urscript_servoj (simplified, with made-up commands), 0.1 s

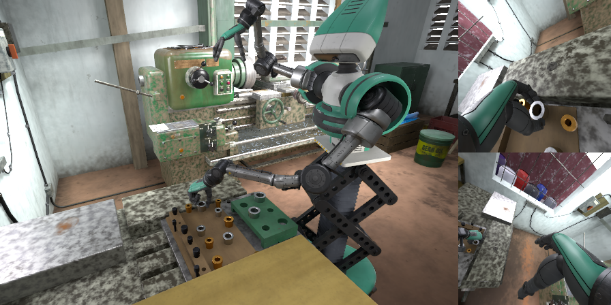R joints 109 47 -49 103 77 -115 47, 456 -202 586, 0 0 -100, 100 0 0, 96, tips 15 -12 123, 21 106 124, 4 106 125, -13 107 122, -28 104 102. L joints 43 14 -41 67 36 -53 -6, 605 50 42, 1 0 -100, -82 57 -1, 37, tips 15 -20 125, 24 -71 126, 7 -72 125, -10 -40 66, -21 -40 60. Torso joints 256. Base. Camera 581 959 683, -9 -90 -42, -99 10 -1
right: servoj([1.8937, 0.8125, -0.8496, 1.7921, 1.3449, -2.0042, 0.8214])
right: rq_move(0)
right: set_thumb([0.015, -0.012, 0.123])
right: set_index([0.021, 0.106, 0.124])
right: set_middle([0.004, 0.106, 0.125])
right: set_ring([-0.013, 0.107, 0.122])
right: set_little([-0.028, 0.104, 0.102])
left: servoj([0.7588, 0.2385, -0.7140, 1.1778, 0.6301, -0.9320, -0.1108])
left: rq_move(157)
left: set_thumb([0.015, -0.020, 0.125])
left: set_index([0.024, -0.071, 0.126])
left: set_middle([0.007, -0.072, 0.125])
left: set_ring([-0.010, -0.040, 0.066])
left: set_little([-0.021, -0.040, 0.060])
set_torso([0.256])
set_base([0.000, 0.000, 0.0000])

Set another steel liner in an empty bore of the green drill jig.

left: servoj([0.7600, 0.2370, -0.7144, 1.1736, 0.6301, -0.9306, -0.1119])
left: rq_move(196)
left: set_thumb([0.015, -0.026, 0.124])
left: set_index([0.023, -0.069, 0.125])
left: set_middle([0.007, -0.070, 0.124])
set_base([0.000, 0.000, -0.0001])
